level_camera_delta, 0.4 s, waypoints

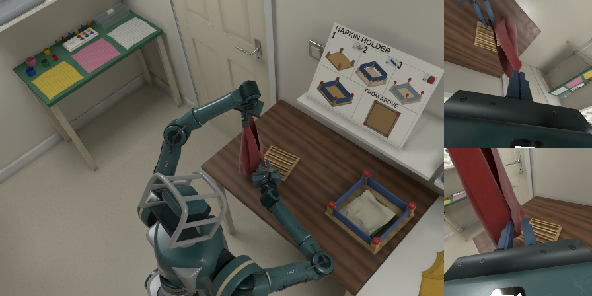R -22 1417 1011, -6 23 97, 100 -1 7, 19. L -76 1151 1053, -15 92 35, -91 -27 32, 2. Base. Camera 2369, -11 78 61, 99 14 0

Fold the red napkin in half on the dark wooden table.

R497499502500500500481 L500500499500501500504 B500500500
